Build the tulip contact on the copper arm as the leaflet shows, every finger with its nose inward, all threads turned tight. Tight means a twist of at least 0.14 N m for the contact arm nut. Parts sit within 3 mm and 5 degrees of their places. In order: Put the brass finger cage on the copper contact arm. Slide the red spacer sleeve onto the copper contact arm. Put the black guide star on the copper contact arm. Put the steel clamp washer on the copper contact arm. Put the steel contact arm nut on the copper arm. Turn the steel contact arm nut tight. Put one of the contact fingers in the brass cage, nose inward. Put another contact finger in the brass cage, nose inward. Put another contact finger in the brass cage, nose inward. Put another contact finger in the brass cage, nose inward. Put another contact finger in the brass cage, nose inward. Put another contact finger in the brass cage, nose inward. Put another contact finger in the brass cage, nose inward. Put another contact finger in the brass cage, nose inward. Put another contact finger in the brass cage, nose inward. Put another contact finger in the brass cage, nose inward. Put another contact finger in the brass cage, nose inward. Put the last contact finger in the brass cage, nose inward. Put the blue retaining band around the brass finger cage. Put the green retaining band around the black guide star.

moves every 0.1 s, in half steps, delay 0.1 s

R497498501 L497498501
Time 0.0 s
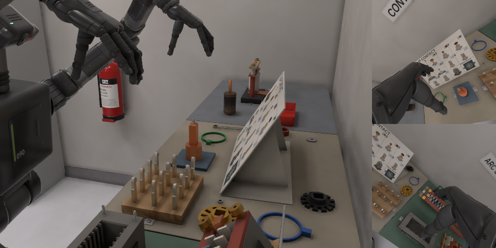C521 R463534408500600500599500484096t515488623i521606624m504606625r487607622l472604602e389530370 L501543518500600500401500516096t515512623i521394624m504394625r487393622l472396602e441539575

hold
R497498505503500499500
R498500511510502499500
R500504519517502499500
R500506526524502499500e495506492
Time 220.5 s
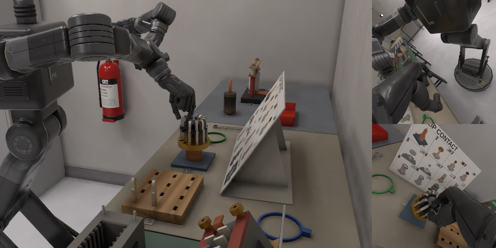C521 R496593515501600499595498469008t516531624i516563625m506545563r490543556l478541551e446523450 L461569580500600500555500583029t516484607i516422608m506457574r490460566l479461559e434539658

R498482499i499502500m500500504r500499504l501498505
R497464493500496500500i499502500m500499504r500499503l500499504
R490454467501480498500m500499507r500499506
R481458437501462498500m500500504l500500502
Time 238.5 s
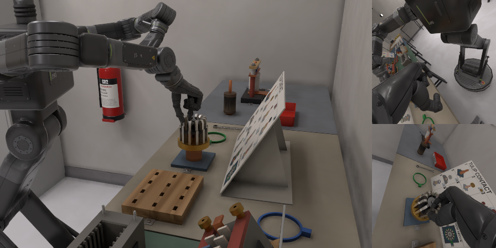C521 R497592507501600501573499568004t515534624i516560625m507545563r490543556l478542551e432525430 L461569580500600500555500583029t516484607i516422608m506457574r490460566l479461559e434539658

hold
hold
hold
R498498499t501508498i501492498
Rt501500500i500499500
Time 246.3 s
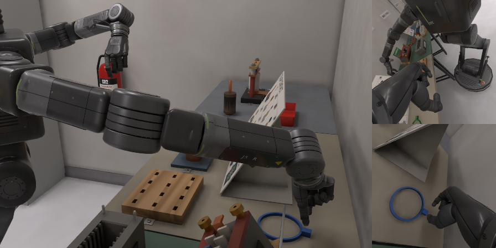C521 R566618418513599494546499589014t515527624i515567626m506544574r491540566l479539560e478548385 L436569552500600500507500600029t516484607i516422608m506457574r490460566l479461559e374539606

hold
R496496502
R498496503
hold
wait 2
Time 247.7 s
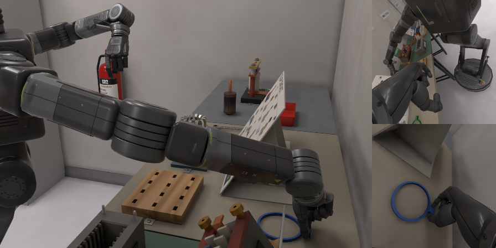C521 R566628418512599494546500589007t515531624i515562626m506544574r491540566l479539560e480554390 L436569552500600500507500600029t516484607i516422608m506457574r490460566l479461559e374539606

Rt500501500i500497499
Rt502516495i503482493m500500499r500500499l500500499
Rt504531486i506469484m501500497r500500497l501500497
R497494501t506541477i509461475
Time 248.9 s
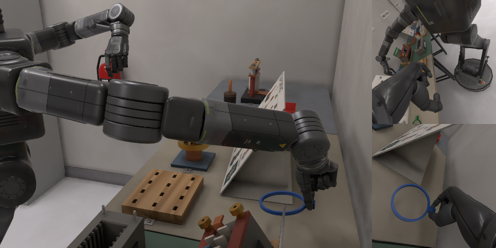C521 R566606418513599494546500589002t515535624i516559626m507544567r490540558l479540553e478542384 L436568552500600500507500600029t516484607i516422608m506457574r490460566l479461559e374539606

R489368510501508503500e491452492 L497498501
R487366513502510501500m500501498r499501499l500501499e490448493
R484372518502514501500e486446496
R478372526502520501500e488450497
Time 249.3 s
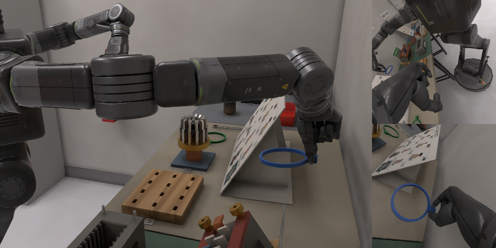C521 R565579420511599493551500586002t514535623i516559626m507545564r490541557l478541552e475531381 L436569551500600500507500600029t516484607i516422608m506457574r490460566l479461559e374539606

R463384542501534503500i509459474r500502499e482454491
R450406558502548504500e477454487
R437452571504558505500
R432494578504562505500
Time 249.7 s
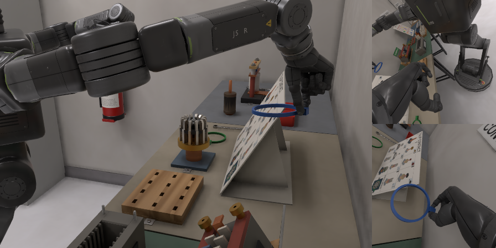C521 R558555428508599492570500572002t514535623i516559626m507545563r490543556l478542551e471521379 L436569551500600500507500600029t516484607i516422608m506457574r490460566l479461559e374539606

R428518584505562503500
R421524592507560504500
R417526594505550503500e517482533
R416526596504542501500e523478546
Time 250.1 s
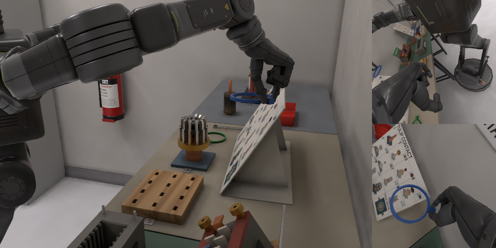C521 R543557445502600492594500535002t514535623i516559626m507545563r490543556l478542551e469516379 L436569551500600500507500600029t516484607i516422608m506457574r490460566l479461559e374540606

R416526596504536501500e524470559
R416526596505532503500e524466573
R415526597503532502500t508538479e526464589
R417526594504532501500e524466599
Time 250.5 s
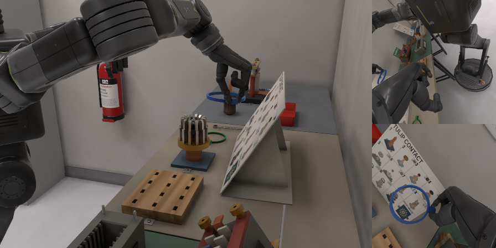C521 R526564466500600494600500509002t513535623i516559626m507545563r490543556l478542551e474510391 L436569552500600500507500600029t516484607i516422608m506457574r490460566l479461559e374540606

R416528596504534501500e520470611
R416530591504534501500e517480621
R424540584504532501500e513492619
R435556570504528501500e510508609
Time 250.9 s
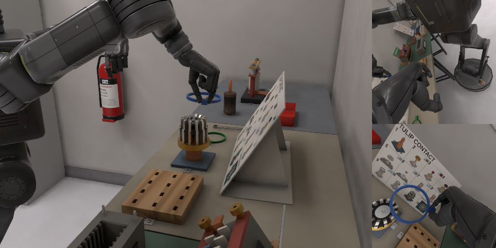C521 R509570487500600497599500485002t514535623i516559626m507545563r490543556l478542551e479504415 L436569552500600500507500600029t516484607i516422608m506457574r490460566l479461559e374540606

R454560549502520501500e510520583
R476550522502510501500e509524549
R492530505e505514518
R499512497
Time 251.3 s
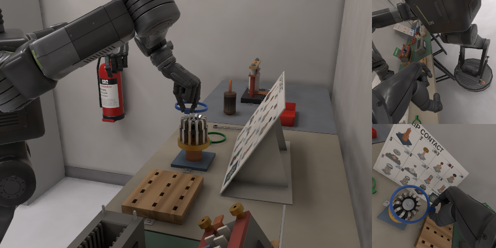C521 R499582498499600498595500470002t514535623i516559626m507545563r490543556l478542551e481506432 L436569552500600500507500600029t516484607i516422608m506457574r490460566l479461559e374539606

hold
hold
hold
hold
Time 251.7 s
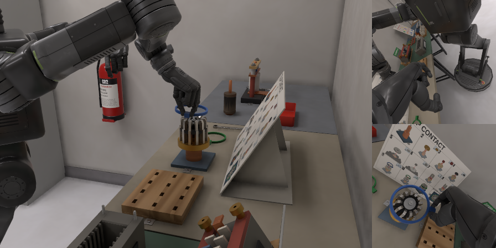C521 R499584498499600498595500470002t514535623i516559626m507545563r490543556l478542551e482507433 L436569552500600500507500600029t516484607i516422608m506457574r490460566l479461559e374539606

Rt509538479
R500498493
hold
hold
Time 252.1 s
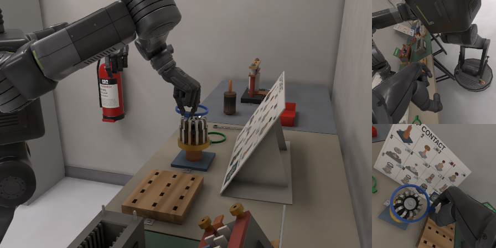C521 R499584498499600498595501470002t515535624i516559626m507545563r490543556l478542551e482507433 L436569552500600500507500600029t516484607i516422608m506457574r490460566l479461559e374539606

R499498497
hold
hold
R499500502491498496500
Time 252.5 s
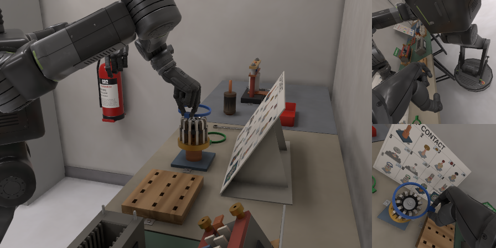C521 R499584498499600498595501470002t517535624i516559626m507545563r490543556l478542551e482507432 L436569552500600500507500600029t516484607i516422608m506457574r490460566l479461559e374539606

R498504506483496493500
R499512509483498496500t504538479
R499520504488500500500
R500524500
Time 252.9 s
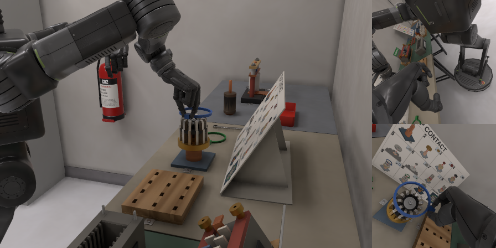C521 R500586499501599489596495472002t518535624i516558626m507545563r490543556l478542551e481508439 L436569552500600500507500600029t516484607i516422608m506457574r490460566l479461559e374539606

R499522497
R498512496
R498504496
hold
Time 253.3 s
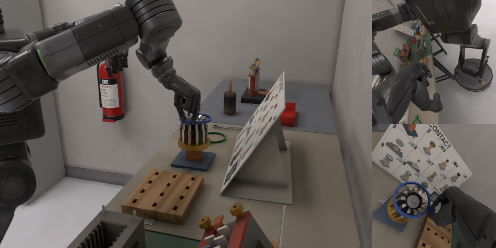C521 R500590499501599486596495472002t517535624i516559626m507545563r490543556l478542551e482510441 L436569552500600500507500600029t516484607i516422608m506457574r490460566l479461559e374539606

hold
R499504497499492502500t503538480
R499512497497486501500
R499516497497488501500
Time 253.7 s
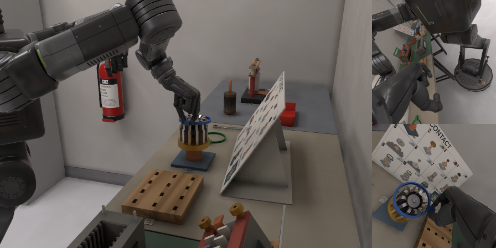C521 R500591499501599486596496474002t517535624i516559626m507545563r490543556l478542551e482511441 L436569552500600500507500600029t516484607i516422608m506457574r490460566l479461559e374539606

R499514497
R499508494500500500500
R497502491
R498502492
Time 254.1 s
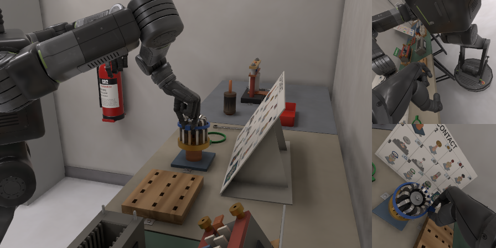C521 R500594499501599484598496479002t517535624i516559626m507545563r490543556l478542551e483512441 L436569552500600500507500600029t516484607i516422608m506457574r490460566l479461559e374539606

R502502494503500499500
R501502496
R496500495503500499500
R492500497e498496503
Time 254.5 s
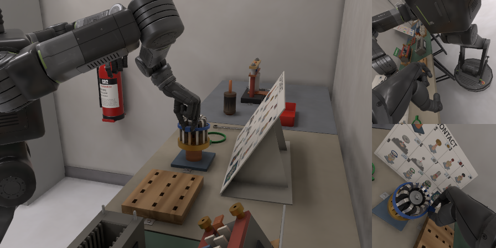C521 R500595498501599485598496479002t517535624i516559626m507545563r490543556l478542551e483513440 L436569552500600500507500600029t516484607i516422608m506457574r490460566l479461559e374539606

R494498498503500499500e497496505
R495500497506500499500
R499504494508500498500
R501508491512500496500
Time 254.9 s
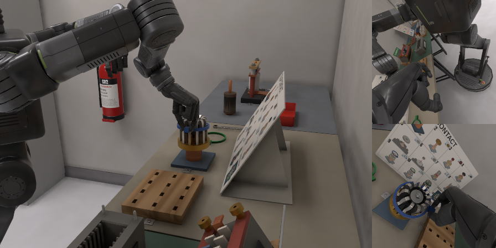C521 R499596498502599487598495479002t517535624i516559626m507545563r490543556l478542551e483512440 L436569552500600500507500600029t516484607i516422608m506457574r490460566l479461559e374540606

R501512491515500495500
R499514494512500496500
R499514497
R498508499503500499500t502538480i509458473
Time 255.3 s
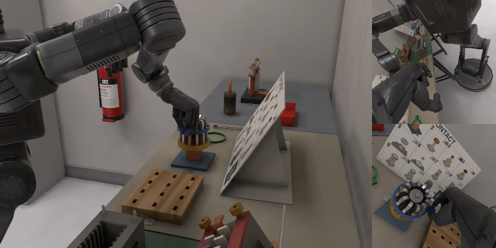C521 R499599497505600496597495478002t517535624i516559626m507545563r490543556l478542551e484514436 L436569552500600500507500600029t516484607i516422608m506457574r490460566l479461559e374539606

hold
hold
hold
R498504499503502499500
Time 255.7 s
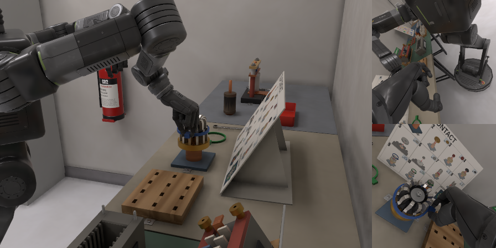C521 R499600498505600497597495478002t516535624i516559626m507545563r490543556l478542551e485515436 L436569552500600500507500600029t516484607i516422608m506457574r490460566l479461559e374539606

R498514499506504499500
R498522499504504498500
R498522499
R498520499
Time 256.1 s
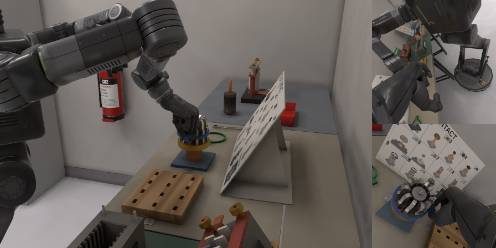C521 R499604498506600499597494476002t515535624i516559626m507545563r490543556l478542551e485517437 L436569552500600500507500600029t516484607i516422608m506457574r490460566l479461559e374539606

R499516497e501506506
R499512497
R498506499
R498504499
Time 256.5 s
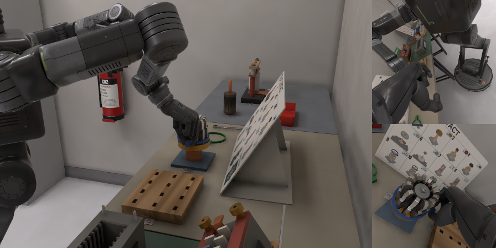C521 R499607498506600499597494476002t515535624i516559626m507545563r490543556l478542551e486519439 L436569552500600500507500600029t516484607i516422608m506457574r490460566l479461559e374539606

hold
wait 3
Rt502529487i507466482
Rt500510497i502487496
Rt500500499i500501500
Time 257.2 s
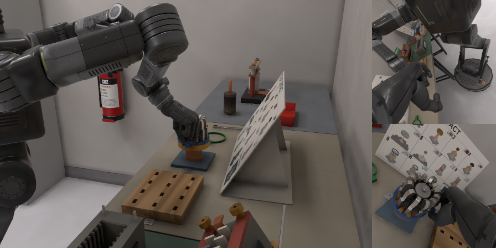C521 R499608498506600499597494476002t515535624i516559626m507545563r490543556l478542551e486520439 L436569552500600500507500600029t516484607i516422608m506457574r490460566l479461559e374539606

Rt500499500i500501500
Rt500499500i500501500
Rt500499500i500501500
Rt500496500i500504499m500500502r500499501l500499501
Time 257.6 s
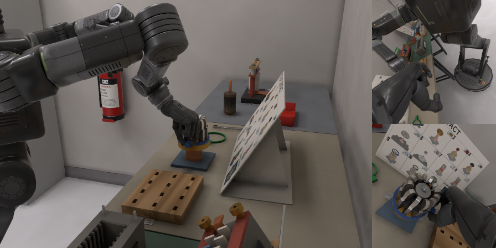C521 R499608498506600499597494476006t515532624i515562626m507545563r490543556l478542551e486520439 L436569552500600500507500600029t516484607i516422608m506457574r490460566l479461559e374539606

Rm500501504r500499502l500499504
Rt500498500m500499505r500498506l500499503
Ri499500500m500498507r500499504l501499505
Rr500499506l501499504
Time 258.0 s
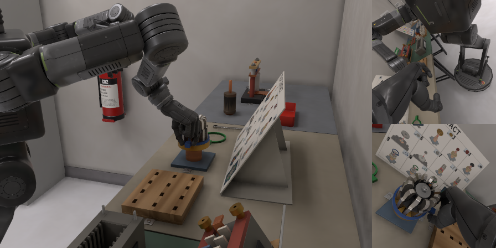C521 R499608498506600499597494476011t515529624i515565625m507545568r490541560l478540555e486520439 L436569552500600500507500600029t516484607i516422608m506457574r490460566l479461559e374539606

Ri500499500m500499504r500499505l501499504
R498498496t500497501i500502500r500499503l500500502
R494496487m499500502r500500502l500500501
R493488478t500499500
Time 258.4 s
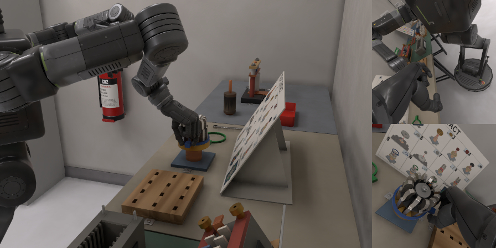C521 R499608498506600499597494476012t515527624i515566625m507543573r490540565l478539559e486520439 L436569552500600500507500600029t516484607i516422608m506457574r490460566l479461559e374539606

R494474480
R496458488
R499426494502502501500e488456475
R502398501504502501500e481442471
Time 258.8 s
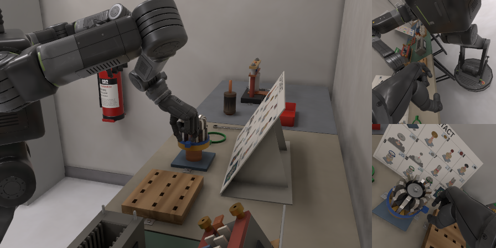C521 R498601495506600499597494476013t515527624i515567625m506543574r490540566l478539559e485517435 L436569552500600500507500600029t516484607i516422608m506457574r490460566l479461559e374539606

R503380509504502501500e476440470
R507380522504500501500e476448482
R519404551506498502500e482466512
R530440579506496502500e491490547
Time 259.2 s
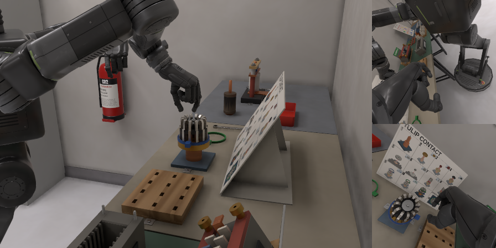C521 R500577498506600503597495475013t515527624i515567625m506543574r490540566l478539559e481505429 L436569552500600500507500600029t516484607i516422608m506457574r490460566l479461559e374540606

R539488602506502502500e496514583
R541526608506512502500
R540546607506526499500
R538558603507534497500
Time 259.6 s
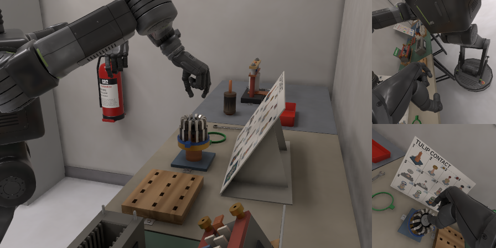C521 R508576520504600506595498470013t515527624i515567625m506543574r490540566l478539559e479506445 L436569552500600500507500600029t516484607i516422608m506457574r490460566l479461559e374539606

R535570597507520497500
R531582585507502497500
R526600562506492499500e494610553
R517612540506490499500e504626527 Le502500501
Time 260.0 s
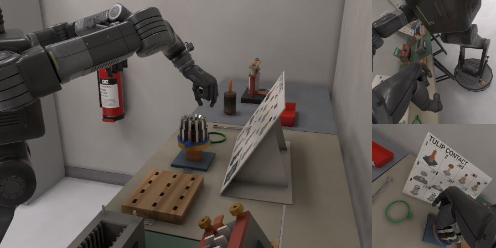C521 R516592541505599509592499460013t515527624i515567625m506543574r490540566l478539559e476523468 L436569552500600500507500600029t516484607i516422608m506457574r490460566l479461559e374539606

R511616519506494499500e502626511
R506602506506498499500e497606508
R501570498504500498500e496572499
R498540496e496542499
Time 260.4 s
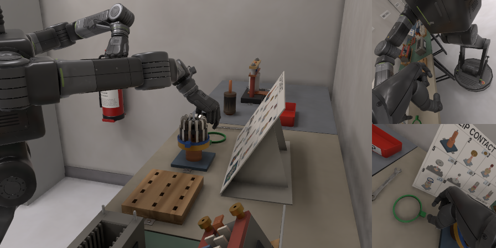C521 R518614545504599512593501463013t515527624i515567625m506543574r490540566l478539559e476547472 L436569552500600500507500600029t516484607i516422608m506457574r490460566l479461559e374539606

R498516496
R499504497
hold
hold
R500518500
